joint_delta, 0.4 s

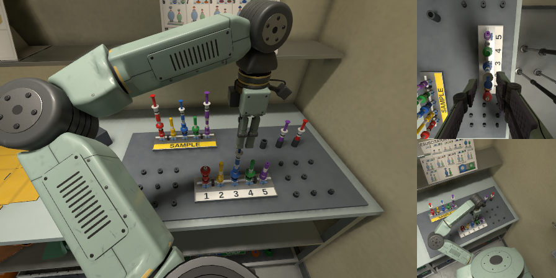R joints -55 115 62 115 55 102 14, 581 -75 235, 0 0 -100, -99 -11 0, 32. Torso joints 558. Base. Camera 239 3 534, 74 3 -67, 4 -100 0

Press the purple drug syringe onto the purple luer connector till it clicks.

R621526562378526508512503 B500500500
